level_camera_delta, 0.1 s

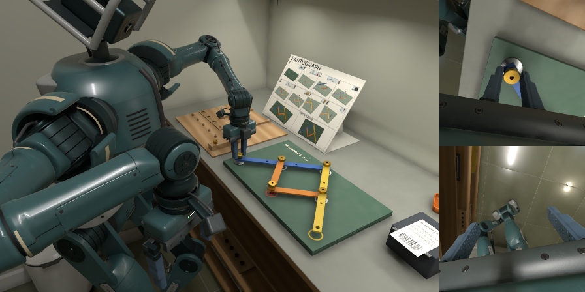R -73 445 376, -1 100 0, -58 0 -82, 110. L 53 618 967, 0 100 0, 82 0 57, 28. Base. Camera 676, -2 52 86, 100 3 0

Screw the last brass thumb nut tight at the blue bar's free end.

L500500500500500500511 B500500500
